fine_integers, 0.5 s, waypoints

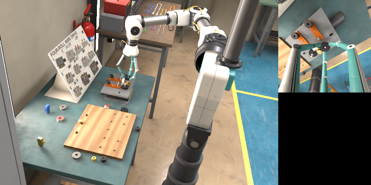R 426 -379 111, 0 1 -100, -87 -50 -1, 31, tips 0 -20 199, 20 12 199, -19 11 199. Camera 86 879 918, 17 -80 -57, -95 -29 12
42623,-37923,11100,-27141,15656,46,3075,0,-2040,19859,1981,1165,19883,-1893,1110,19927

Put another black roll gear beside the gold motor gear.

42592,-37859,10438,-27139,15651,36,1601,0,-1012,19656,196,186,19285,-163,184,19364
